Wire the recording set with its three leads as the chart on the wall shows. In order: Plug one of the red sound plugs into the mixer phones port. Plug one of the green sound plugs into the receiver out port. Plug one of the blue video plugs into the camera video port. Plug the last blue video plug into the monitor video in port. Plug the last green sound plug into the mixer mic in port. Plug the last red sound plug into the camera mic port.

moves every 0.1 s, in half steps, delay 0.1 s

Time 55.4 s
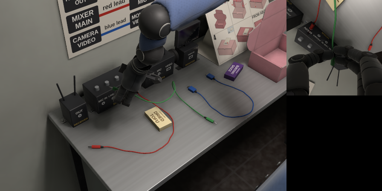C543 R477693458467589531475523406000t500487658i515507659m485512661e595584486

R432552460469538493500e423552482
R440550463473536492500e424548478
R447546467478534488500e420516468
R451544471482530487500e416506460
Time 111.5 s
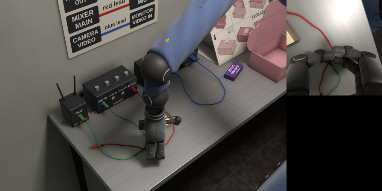C543 R505727424500600500509500400000t500490658i515505659m485504660e575579478

hold
R507496499
R516490499
R523486501
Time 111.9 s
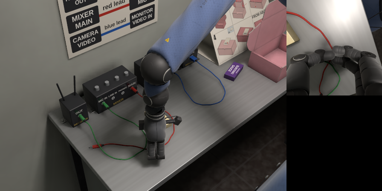C543 R506727424500600500509500400000t500490658i515505660m485504660e576578478

R528484504
R532486505
R530490505
R517494501
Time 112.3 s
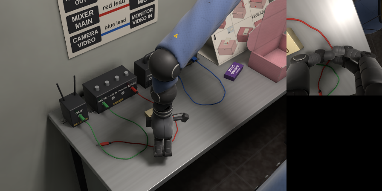C543 R512724425500600500509500400000t500490659i515505660m485504660e582576480

R506496497500500497500
hold
hold
hold
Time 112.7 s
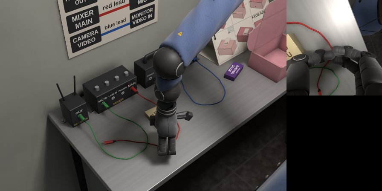C543 R514723425501600500509500400000t500490659i515505660m485504660e583576480

R515498505500488500500e515494505
R534496512500476500500e534488510
R547494519501468501500e549488514
R553496522500464500500e556490516
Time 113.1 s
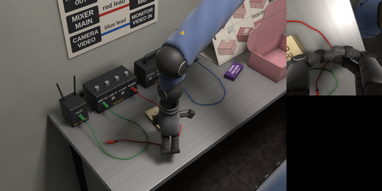C543 R518723427501600500518500402000t500490659i515505660m485504660e586574481

R554496526500464500500e560488515
R553498527500468500500e562490513
R551496531500472500500e573504519
R550498533501474499500e585532530
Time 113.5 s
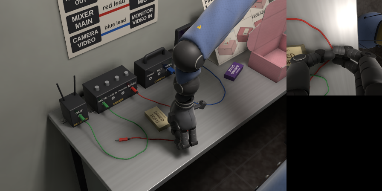C543 R530723433500600500543500410000t500490659i515505660m485504660e599571484

R550498536501476499500
R548500537500480500500
R544500538500482500500e575514512
R543502537501482499500e582538517
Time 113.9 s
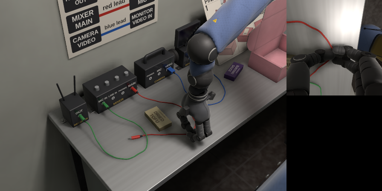C543 R541723441500600500558500419000t500490659i515505660m485504660e616575488

R540502537501484499500e579536514
R540504537501486499500
R537504537501488499500e569526507
R534506537501488499500e576542508
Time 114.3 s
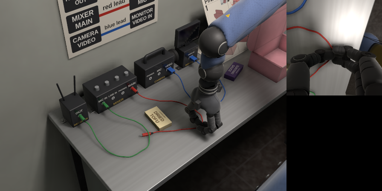C543 R550724450500600500568500427000t500490659i515505660m485504660e631580490

R533506535500488500500
R529504528501490499500
R516500515
hold
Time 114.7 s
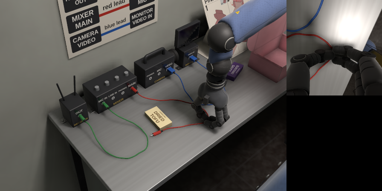C543 R558725457500600500574500433000t500490659i515505660m485504660e644586491

R499498499
hold
hold
R493476493500492500500
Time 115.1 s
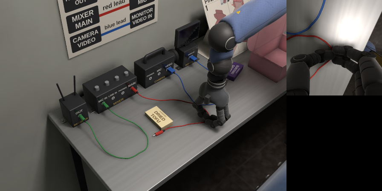C543 R558726458501600500574500433000t500490659i515505660m485504660e645586491

R486450488500482500500
R479430484500474500500
R474420481500470500500e495444489
R470416479500470500500e486440485
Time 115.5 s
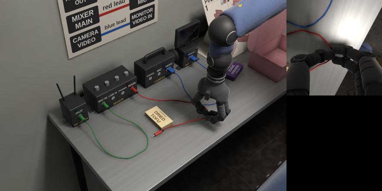C543 R556717456500600501582500442000t500490659i515505660m485504660e644580489

R465416478500468500500e482442484
R461418473499466499500e476444484
R457418472499466499500e472444482
R453420470499466499500e469448482
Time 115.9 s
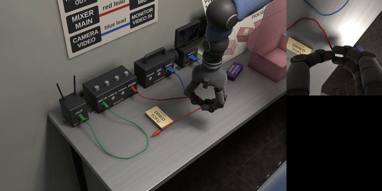C543 R549699452500600501593500464000t500490659i515505660m485504660e639566486

R453426467500468500500e468450481
R453432467500470500500
R449438466500470500500
R449448466499472499500
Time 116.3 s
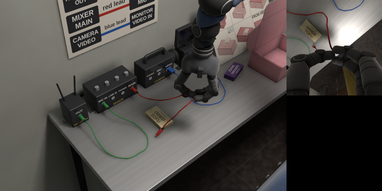C543 R538683446500600501599500487000t500490659i515505660m485504660e631554481

R450454464499476499500
R454460466500478500500e462472483
R463468472500482500500e471478486
R479482484e487490495
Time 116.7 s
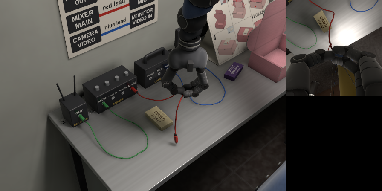C543 R528673439501600501600499506000t500491659i515505660m485504660e620547477

hold
hold
R500498497
R499496496500498500500
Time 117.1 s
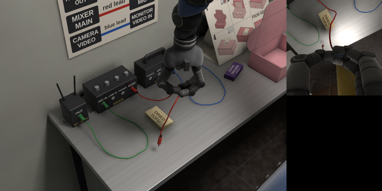C543 R525671437501600500599499510000t500491659i515505660m485504660e618545476

hold
hold
hold
hold
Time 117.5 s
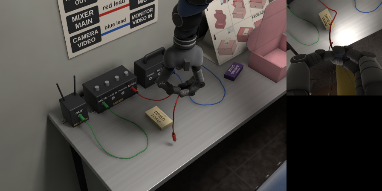C543 R525671437501600500599499511000t500491659i515505660m485504660e618545476

hold
hold
hold
hold
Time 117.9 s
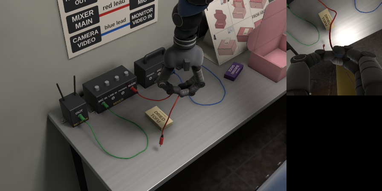C543 R525671437501600500599499511000t500491659i515505660m485504660e618545476

hold
hold
hold
hold
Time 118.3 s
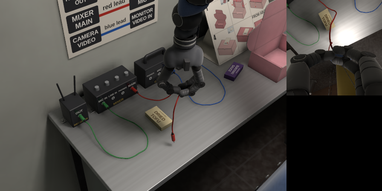C543 R525671437501600500599499511000t500491659i515505660m485504660e618545476

hold
hold
hold
hold
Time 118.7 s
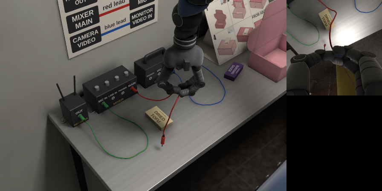C543 R525671437501600500599499511000t500491659i515505660m485504660e618545476

hold
hold
hold
hold
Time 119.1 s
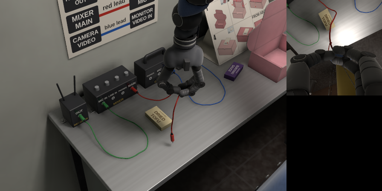C543 R525671437501600500599499511000t500491659i515505660m485504660e618545476

hold
hold
hold
hold
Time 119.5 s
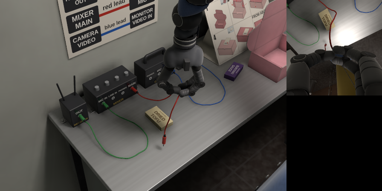C543 R525671437501600500599499511000t500490659i515505660m485504660e618545476

hold
hold
hold
hold
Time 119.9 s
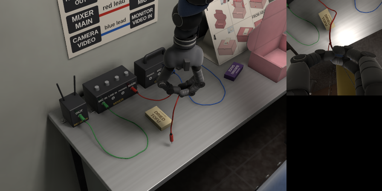C543 R525671437501600500599499511000t500491659i515505660m485504660e618545476

hold
hold
hold
hold
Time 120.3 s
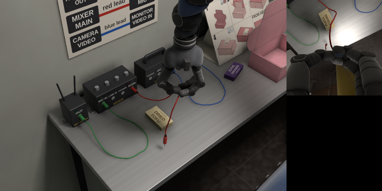C543 R525671437501600500599499511000t500490659i515505660m485504660e618545476

hold
hold
hold
hold
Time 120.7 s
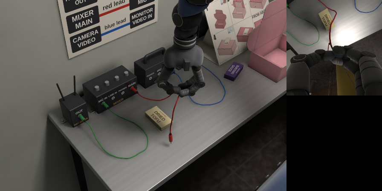C543 R525671437501600500599499511000t500490659i515505660m485504660e618545476

hold
hold
hold
hold
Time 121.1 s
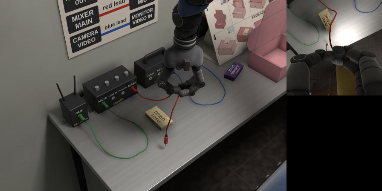C543 R525671437501600500599499511000t500490659i515505660m485504660e618545476

hold
hold
hold
hold
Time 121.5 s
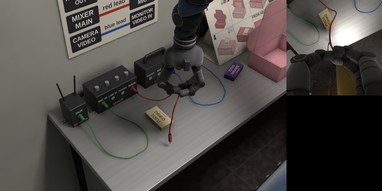C543 R525671437501600500599499511000t500490659i515505660m485504660e618545476

hold
R507508490499502501500
R519520485499506501500
R529530487501508501500
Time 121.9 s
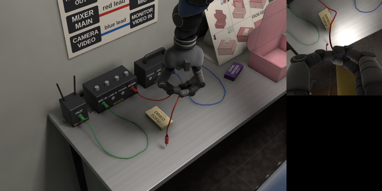C543 R526672436500600500599500511000t500490659i515505660m485504660e618546476

R534534493501508501500
R541540503500512500500
R545546516500514500500e542538521
R545552521500514500500e540540520
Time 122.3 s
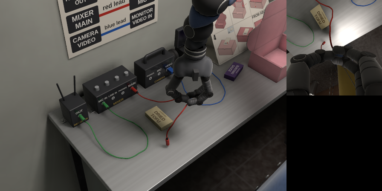C543 R533680436499600500600501503000t500490659i515505660m485504660e623551480

R542556524500512500500e542546521
R540560528500512500500e542550521
R539562532500512500500e543548520
R537562534500512500500e542552518
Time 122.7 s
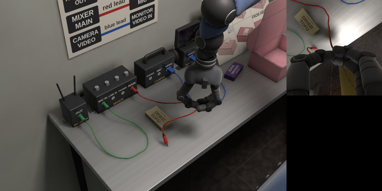C543 R543692442499600500600501494000t500490659i515505660m485504660e631560484

R536562532501512499500
R533562529503512500500
R529558525501510501500
R526552522500510500500
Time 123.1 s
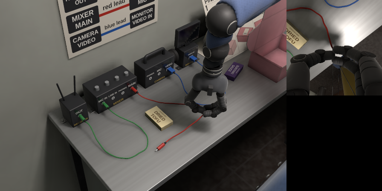C543 R551707449500600499599500485000t500490659i515505660m485504660e639571487

R522550518501510499500e520536509
R516548515503510500500
R514544512501508501500
R514540512500508500500
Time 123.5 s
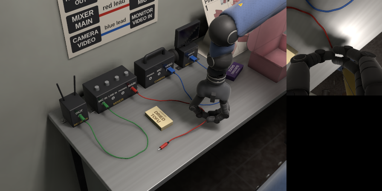C543 R556718454500600500597500477000t500490659i515505660m485504660e643580489

R514536509500508500500
R507520504
hold
R497496497503500500500
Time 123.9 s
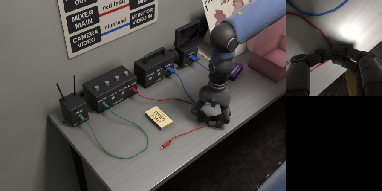C543 R559726456500600499596500472000t500490659i515505660m485504660e646586490

R499498496
R500498497
hold
hold
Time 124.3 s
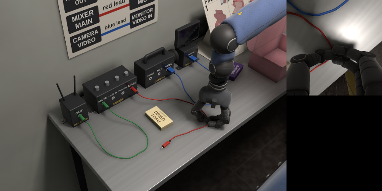C543 R559726456499600500596501472000t500490659i515505660m485504660e645586491

hold
Rt500501498i500501499m500501498
Rt500493499i500510500m500510499
Rt500486501i500517501m500517500
